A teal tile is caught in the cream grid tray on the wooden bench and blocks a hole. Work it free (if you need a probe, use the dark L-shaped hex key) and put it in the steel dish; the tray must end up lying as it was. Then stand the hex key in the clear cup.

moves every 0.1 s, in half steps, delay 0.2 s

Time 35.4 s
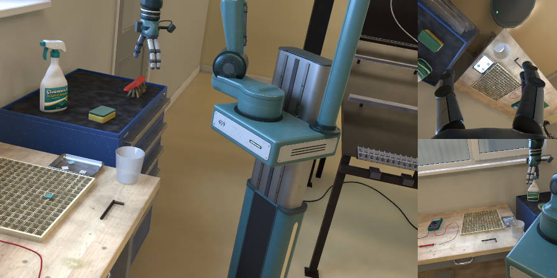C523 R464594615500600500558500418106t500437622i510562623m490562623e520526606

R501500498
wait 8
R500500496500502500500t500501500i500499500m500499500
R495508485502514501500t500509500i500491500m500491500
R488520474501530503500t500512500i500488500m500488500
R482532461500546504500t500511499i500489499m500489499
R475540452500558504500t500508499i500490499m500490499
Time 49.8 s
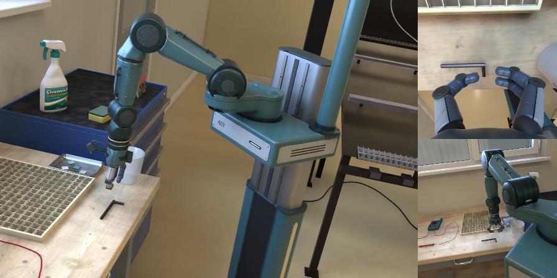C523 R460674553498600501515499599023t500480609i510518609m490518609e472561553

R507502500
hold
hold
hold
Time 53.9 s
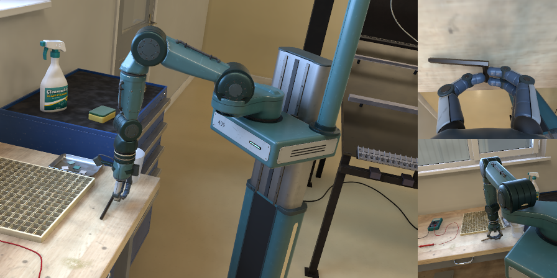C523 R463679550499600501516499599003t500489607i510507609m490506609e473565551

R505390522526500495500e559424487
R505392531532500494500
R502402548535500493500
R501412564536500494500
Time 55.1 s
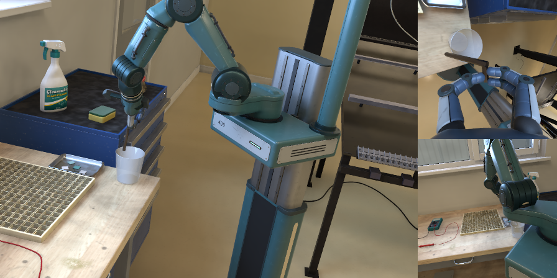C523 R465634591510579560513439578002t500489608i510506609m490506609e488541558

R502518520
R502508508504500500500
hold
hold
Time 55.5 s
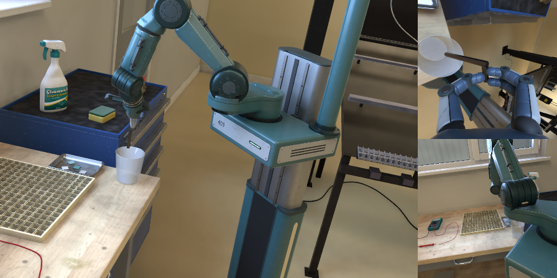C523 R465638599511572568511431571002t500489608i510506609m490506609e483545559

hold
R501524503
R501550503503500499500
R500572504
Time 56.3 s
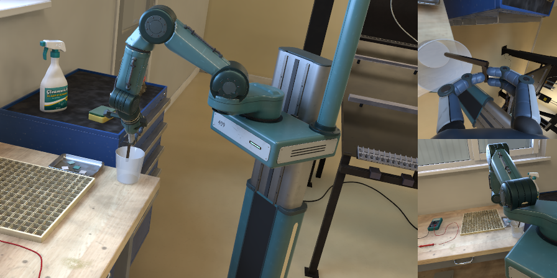C523 R465652600512570570511429569002t500489608i510506609m490506609e475557559

R503526502
R502514501
R502504501
hold
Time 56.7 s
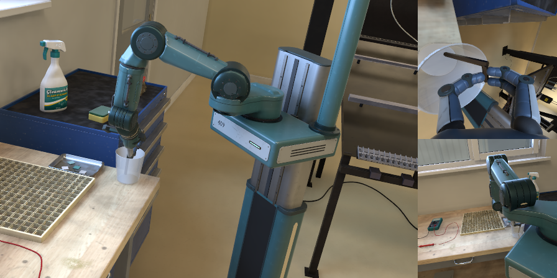C523 R465662600512570571511428569002t500489608i510506609m490506609e472567559

hold
Rt500504498i500497499m500497499
Rt500499500i500499500m500499500
Rt500498500i500502500m500502500
Rt500497500i500503500m500503500
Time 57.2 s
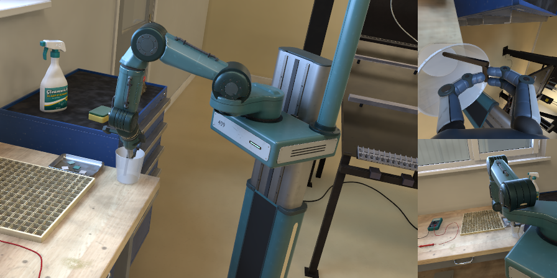C523 R465663600512570571512429569002t500489608i510506609m490506609e472567559

Rt500496500i500504500m500504500
Rt500493500i500509500m500509500
Rt500495500m500509500
hold
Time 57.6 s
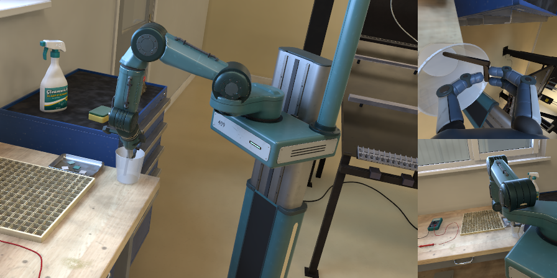C523 R465663600512570570511429569008t500486608i510509610m490509610e472567559

Ri500503500
hold
hold
hold
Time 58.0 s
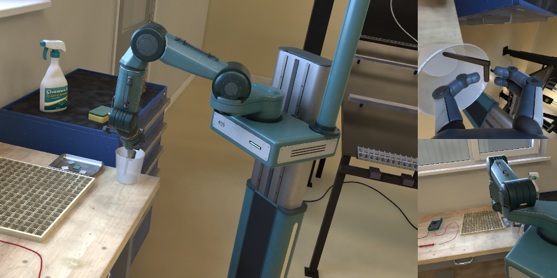C523 R465663600512570570511429569021t500481608i510517610m490517610e472567559

R500488500e512492496
R500468496e525476489
R500446488e531460484
R499426478e532442477
R497416470
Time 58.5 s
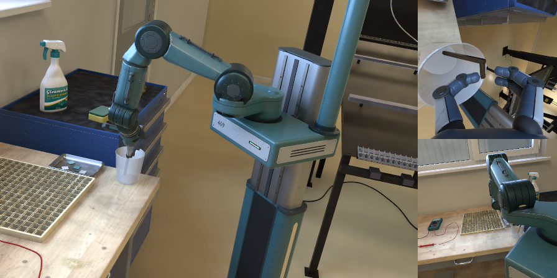C523 R465658599511570570511429569021t500481608i510517610m490518610e475565558

R496416467
R496428472
R498448480
R499470490
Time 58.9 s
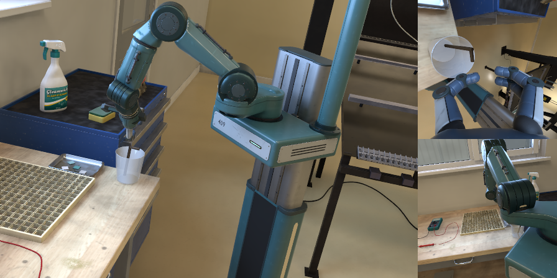C523 R464639591511570570512429569021t500481608i510517610m490518610e485549552

hold
hold
R501500503
hold
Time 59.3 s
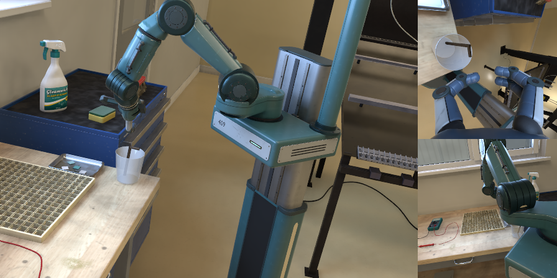C523 R464636590511570570511429569021t500481608i510517610m490518610e487546551

hold
hold
hold
hold
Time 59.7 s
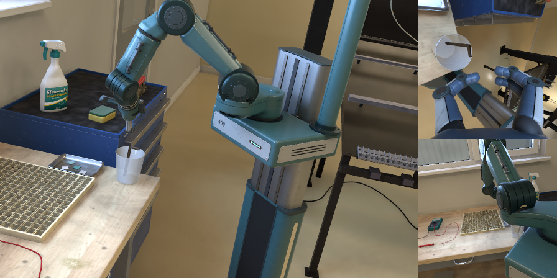C523 R464636590511570571511429569021t500481608i510517610m490518610e487546551

hold
hold
hold
hold
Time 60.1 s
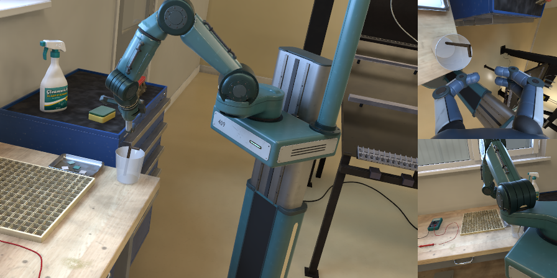C523 R464636590512570571511429569021t500481608i510517610m490518610e487546551

done
